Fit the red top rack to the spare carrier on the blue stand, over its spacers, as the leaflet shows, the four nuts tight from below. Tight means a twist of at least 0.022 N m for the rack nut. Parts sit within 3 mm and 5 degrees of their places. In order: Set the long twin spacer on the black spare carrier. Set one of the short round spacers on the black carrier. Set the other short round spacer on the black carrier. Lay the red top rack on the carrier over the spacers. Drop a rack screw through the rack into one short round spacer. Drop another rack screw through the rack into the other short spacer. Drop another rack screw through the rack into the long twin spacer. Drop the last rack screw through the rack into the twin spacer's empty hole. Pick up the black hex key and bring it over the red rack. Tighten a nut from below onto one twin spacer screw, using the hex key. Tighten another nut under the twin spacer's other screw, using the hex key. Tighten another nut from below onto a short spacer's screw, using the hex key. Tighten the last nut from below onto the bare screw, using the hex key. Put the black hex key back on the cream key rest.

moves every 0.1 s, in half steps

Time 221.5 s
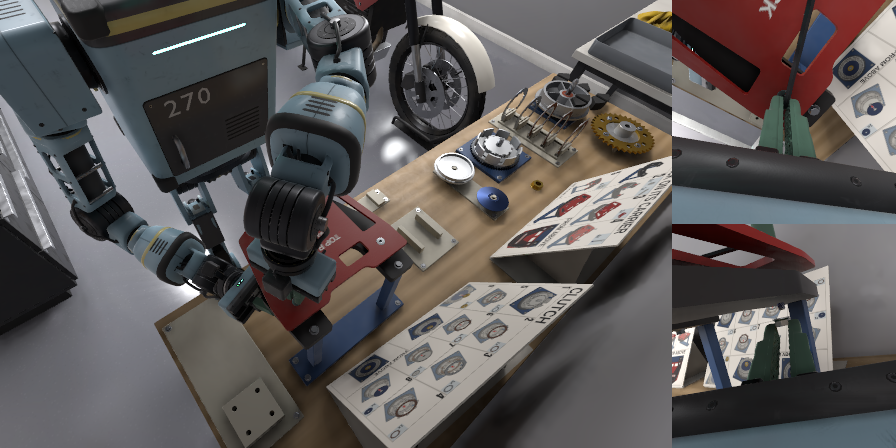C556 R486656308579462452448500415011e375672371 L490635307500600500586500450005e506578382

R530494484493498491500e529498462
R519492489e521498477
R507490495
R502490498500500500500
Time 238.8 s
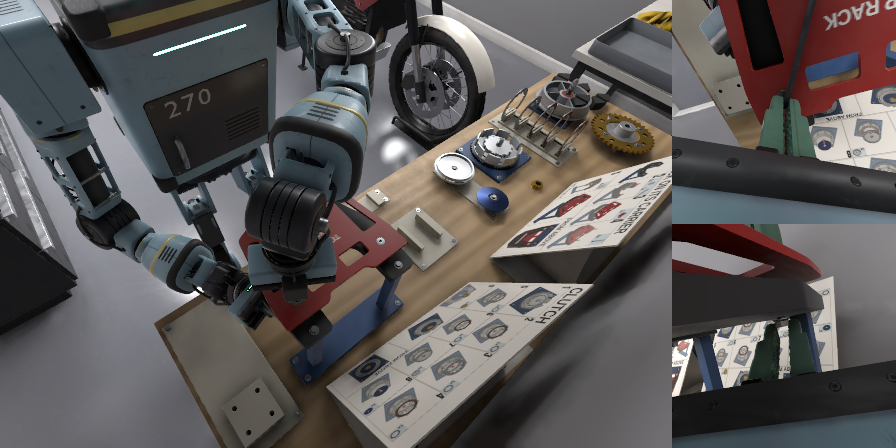C556 R490652305577457453448499415011e379671366 L490635307500600500597500525005e507583382

L502500500500390500500
L500500500500390500500
L500500502500390500500e502496502
L500500502500388502500
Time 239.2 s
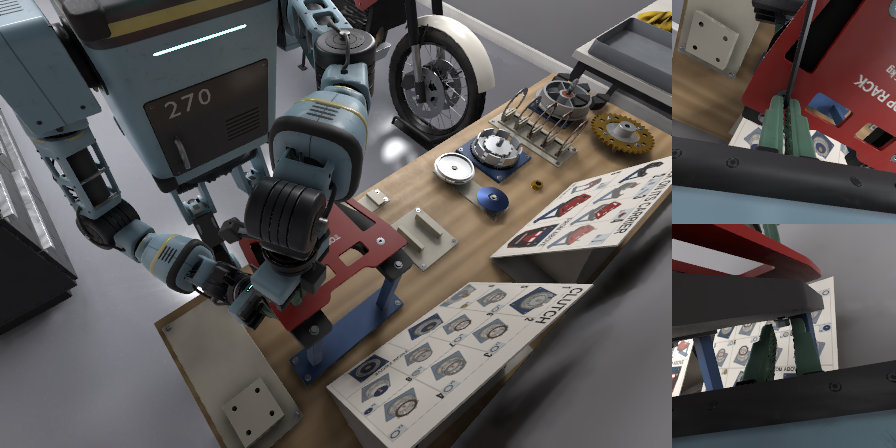C556 R490652305577457453448499415018e379671366 L490635307500600500546500589005e508582382

L500500502500388502500
L500502502500388500500e500496500
L500500500500390500500
L500500500500390502500
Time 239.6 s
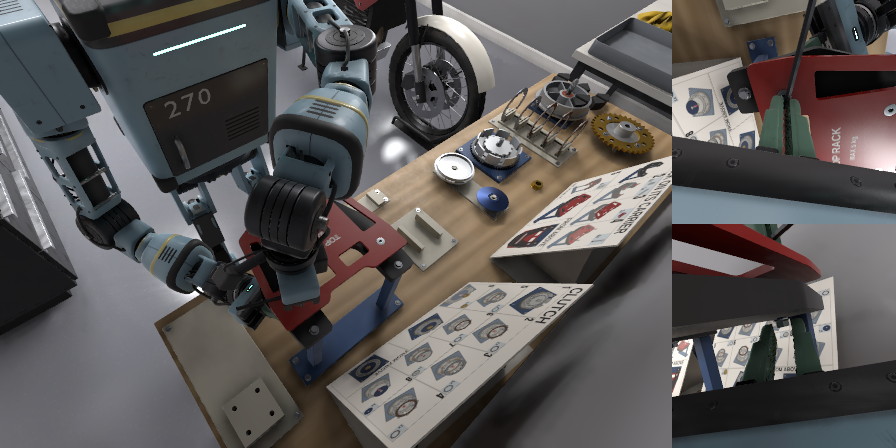C556 R490652305577457453448499415018e379671366 L490634307500600500464500593005e508581382

L498502502500388502500e500496500
L500500500500388500500
L500500500502386502500
L498502500500384502500e500496498
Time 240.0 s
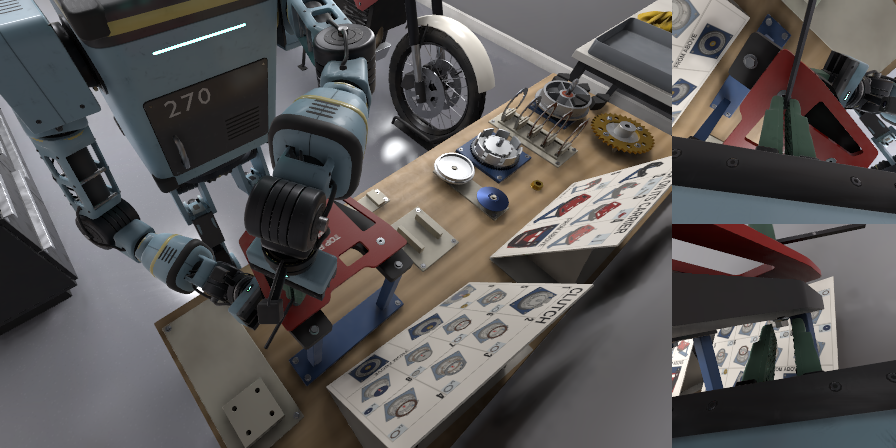C556 R490652305577457453448499415018e379671366 L490635307500600500405500533005e507581382

L498500500500384500500
L498500500500382500500
L500500500500384502500
L500500500500384502500e500494500
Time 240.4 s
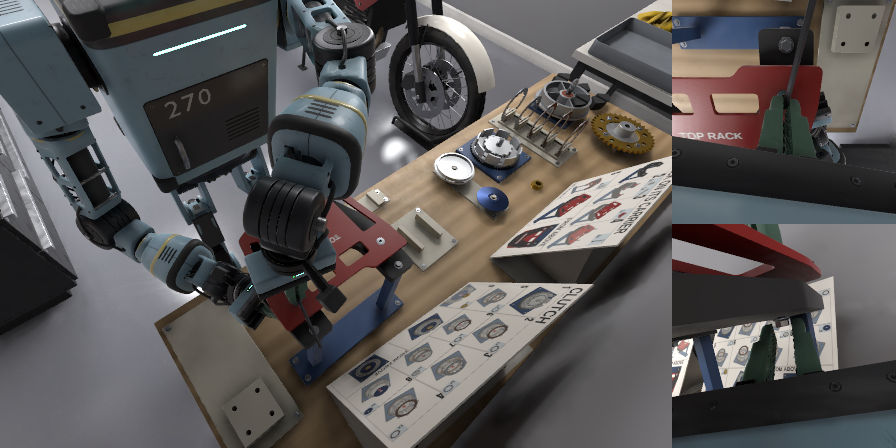C556 R490652305577457453448499415018e379671366 L490635307500600500415500447005e507581382

L500500500500384502500
L500500500500384500500
L500500498500382500500e496494501
L500500498500384500500
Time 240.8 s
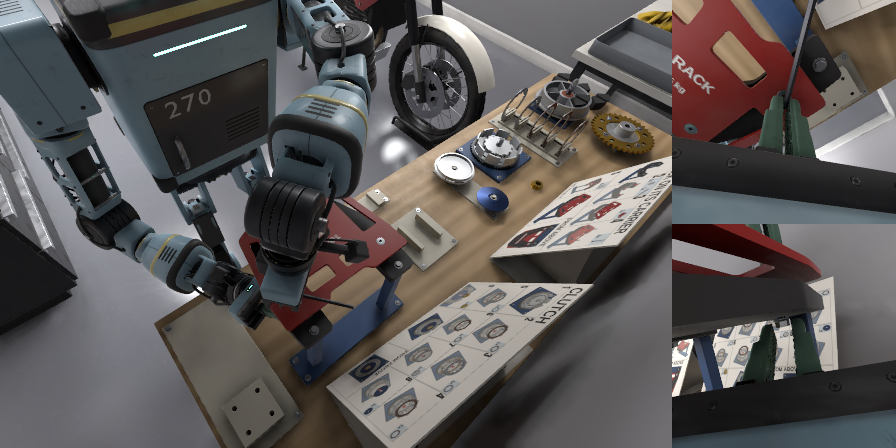C556 R490652305577457453448499415018e379671366 L490635307500600500488500401005e507579382

L500500498500384500500
L500500500498406500500
L500500500498452500500
hold
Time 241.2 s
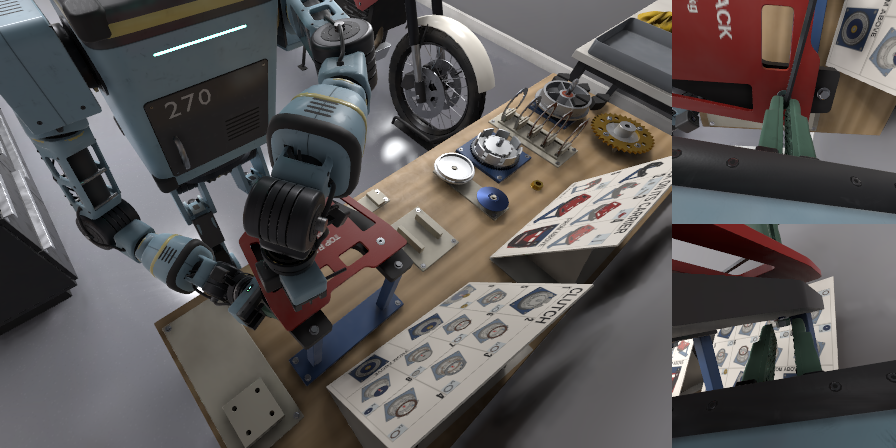C556 R490652305577457453448499415018e379671366 L490635307500600500551500414005e507579382

hold
R500500500500500500482 L500500500500550500500e496496499
L500500500500598500500
L500500500500614498500
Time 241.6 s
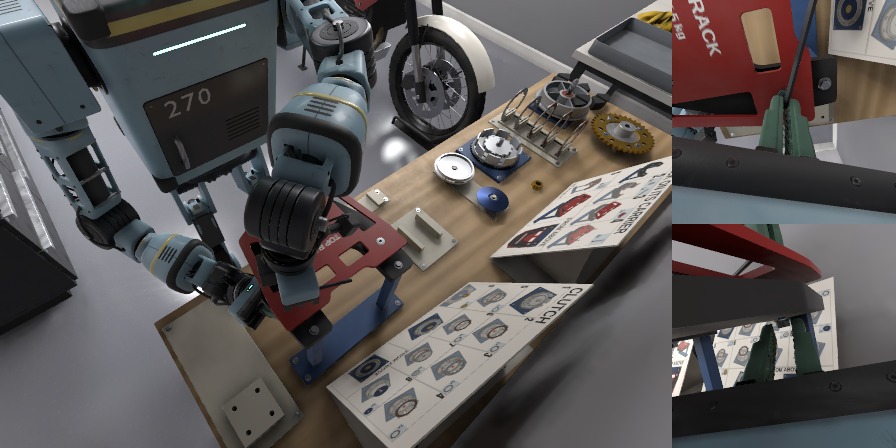C556 R490652305577457454448499415018e379671366 L490634307500600500517500401005e507579382

L500502500502616498500
L500500500500616500500e500500500
L500500500500616500500
L500500502500616500500
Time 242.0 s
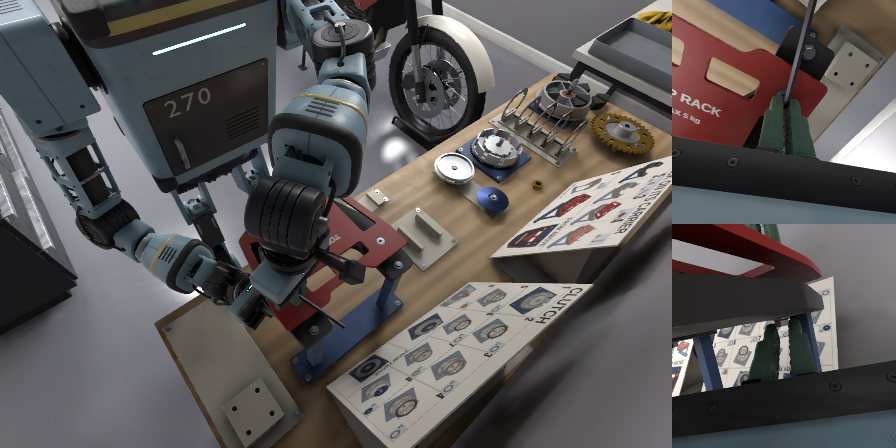C556 R490652305577457453448499415011e379671366 L490634307500600500434500425005e507580382

L500502502500616498500
R500498500 L500500500500616498500e502500500
L500500500502618500500
L500500500502614500500
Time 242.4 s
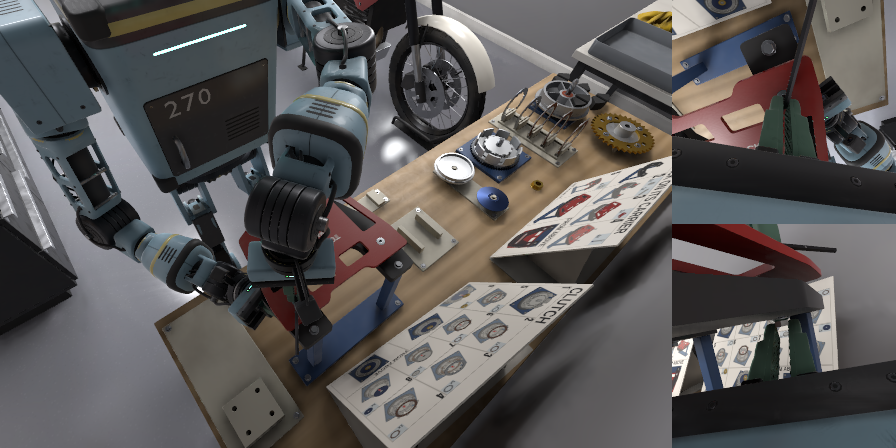C556 R490652305578457453448499415011e379671366 L490635307500600500400500504005e507581382

L500500500500612498500
L502502502500610498500e504498501
L502502502500612500500
L500500500500612500500
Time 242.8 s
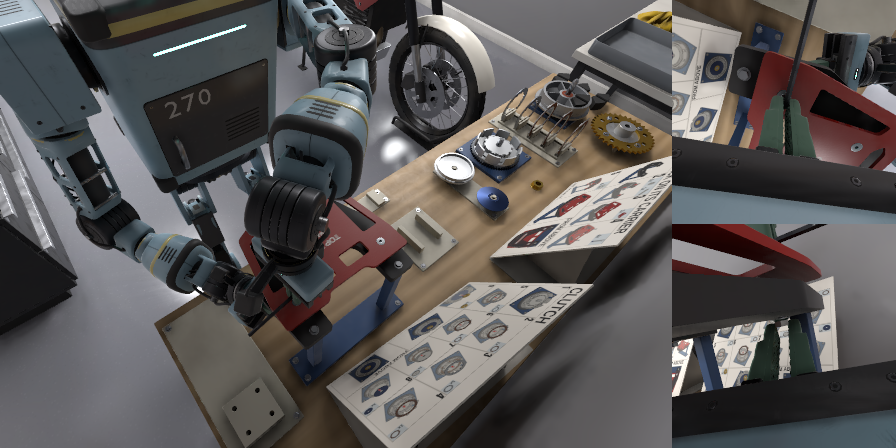C556 R490652305577457453448499415011e379671366 L490635307500600500437500578005e508581382

L500500500500612500500
L500500500500610498500e496498501
L500502500500610498500
L500500500500610500500
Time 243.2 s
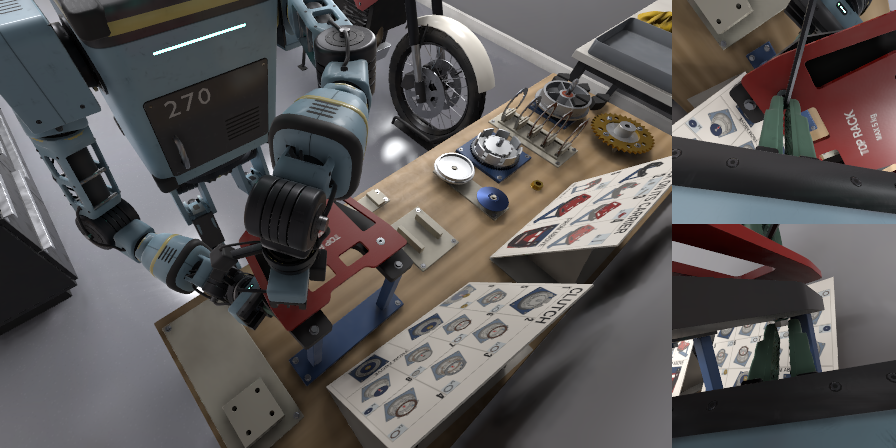C556 R490652305577457454448499415011e379671366 L490634307500600500517500599005e507582382

L500502500500612500500
L500500498500612498500e500498498
L500500498500610498500
L500500500500610500500
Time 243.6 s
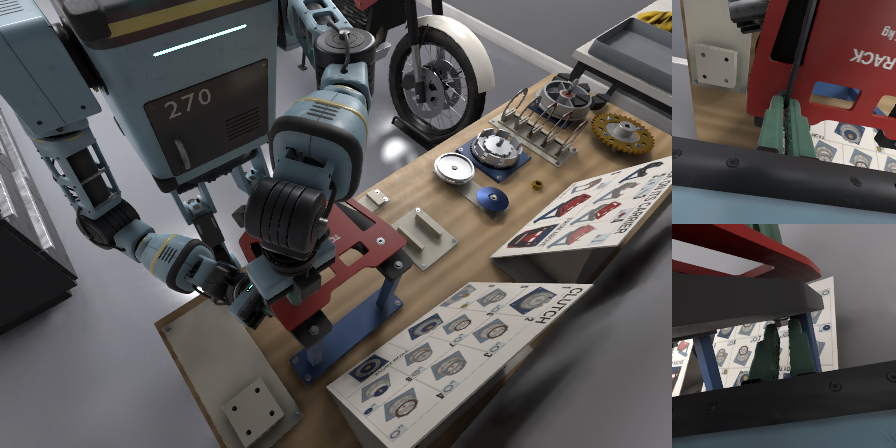C556 R490652305577457453448499415011e379671366 L490635307500600500585500552005e507582382

R500498500 L500500500500612500500
L500500500500594500500e496498501
L500500500500550500500
hold
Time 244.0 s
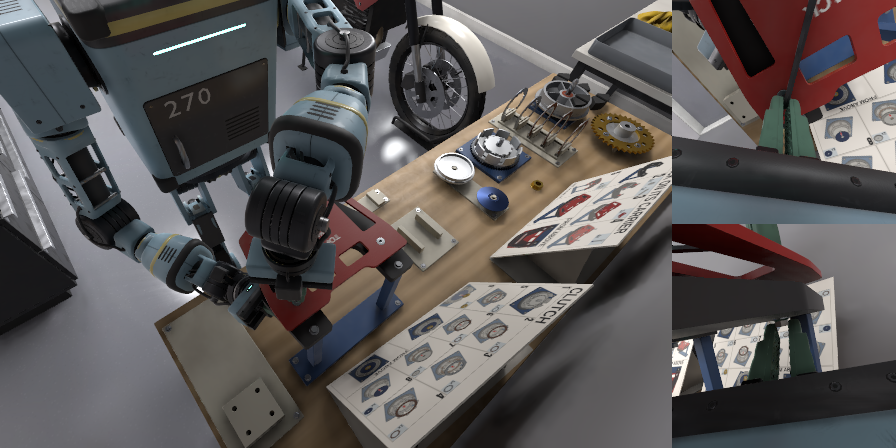C556 R490652305577457453448499415011e379671366 L490634307500600500600500490005e507582382

L500502500500502500500
hold
hold
R500500500500500500510 L500500500500450500500
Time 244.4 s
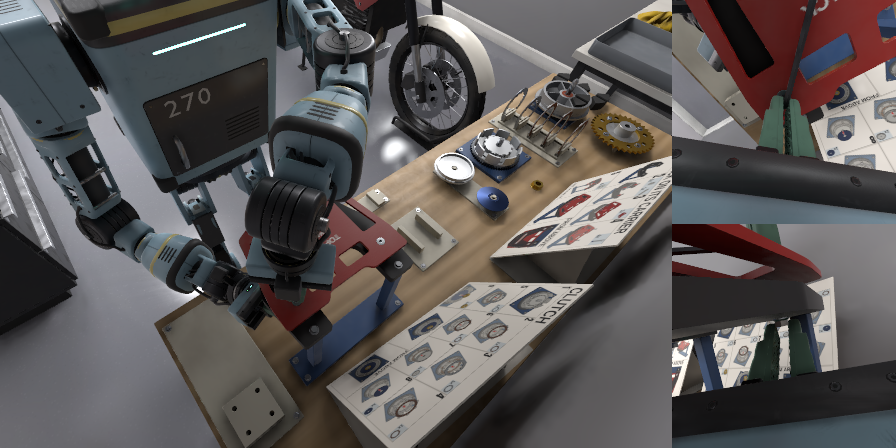C556 R490652305577457453448499415011e379671366 L490635307500600500600500495005e507583382

R500500500500500500507 L502502500500400500500
L502502500500388500500e502496500
L500500500500390500500
L500500500500388500500
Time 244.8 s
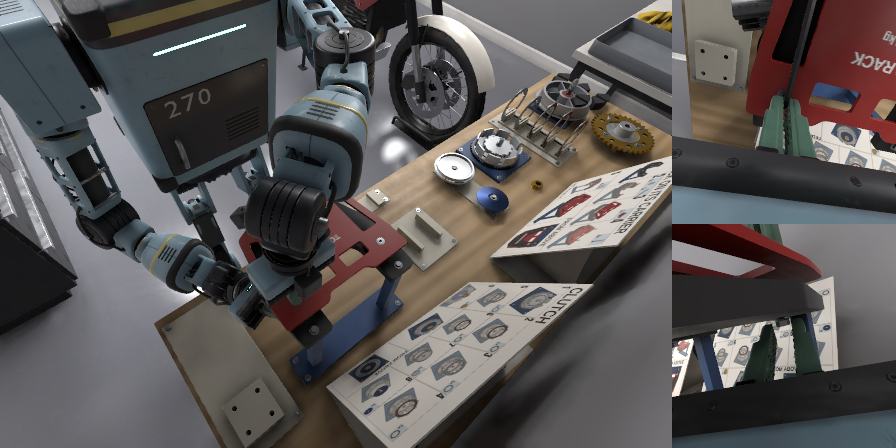C556 R490652305577457453448499415018e379671366 L490635307500600500570500572005e507582382

L500500502500388502500
L500500502500390502500e502494502
L500500500500390500500
L500500500502390500500
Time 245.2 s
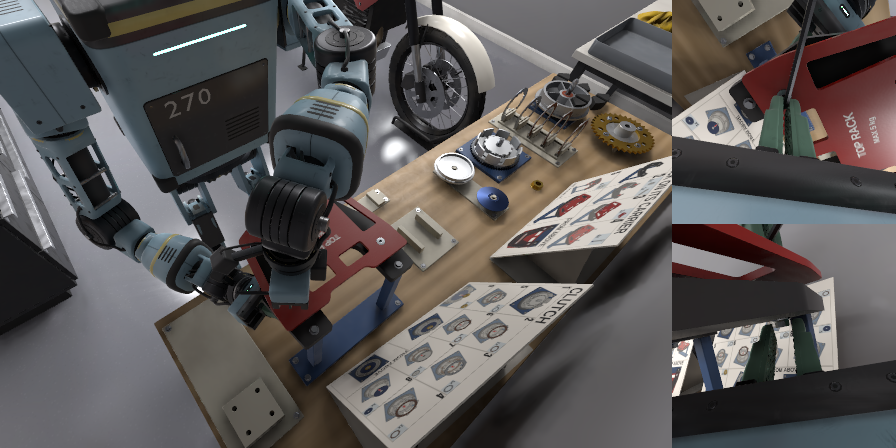C556 R490652305577457453448499415018e379671366 L490635307500600500492500600005e508582382

L498502502500390502500
L500500502500390500500e504494501
L500500500500390500500
L498500500500388502500
